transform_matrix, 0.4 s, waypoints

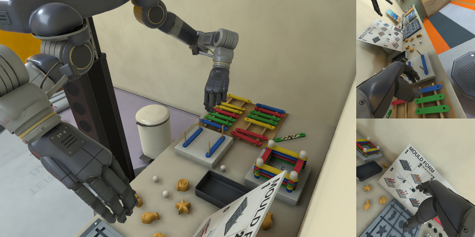R 371 -472 1053, 0 0 -100, 100 0 0, 96, tips 15 -12 123, 21 106 124, 4 106 125, -13 107 122, -28 104 102. L 374 84 882, 0 0 -100, -6 100 0, 22, tips 15 -28 125, 23 -65 125, 6 -65 125, -10 -40 66, -21 -39 59. Base. Camera 629 -660 1397, -38 72 -58, 90 43 -7
right matrix: 0.000 1.000 -0.002 0.371 1.000 0.000 0.000 -0.472 0.000 -0.002 -1.000 1.053; gripper: 0.096; thumb: 0.015 -0.012 0.123; index: 0.021 0.106 0.124; middle: 0.004 0.106 0.125; ring: -0.013 0.107 0.122; little: -0.028 0.104 0.102
left matrix: -0.998 -0.061 0.000 0.374 -0.061 0.998 -0.001 0.084 0.000 -0.001 -1.000 0.882; gripper: 0.022; thumb: 0.015 -0.028 0.125; index: 0.023 -0.065 0.125; middle: 0.006 -0.065 0.125; ring: -0.010 -0.040 0.066; little: -0.021 -0.039 0.059
base: 0.000 0.000 0.000

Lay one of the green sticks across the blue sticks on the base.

right matrix: 0.000 1.000 -0.001 0.371 1.000 0.000 -0.001 -0.473 -0.001 -0.001 -1.000 1.053
left matrix: -0.984 0.179 0.004 0.374 0.179 0.984 0.002 0.087 -0.004 0.003 -1.000 0.846; ring: -0.010 -0.040 0.065
